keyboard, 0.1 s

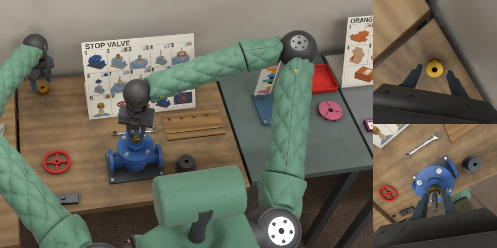R -30 1456 1074, 0 100 0, 100 0 -9, 33. L -411 1614 1405, 0 100 0, 59 0 80, 62. Base. Camera 2437, 8 79 61, 100 -10 0

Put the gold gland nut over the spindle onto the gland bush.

L> f7 w1
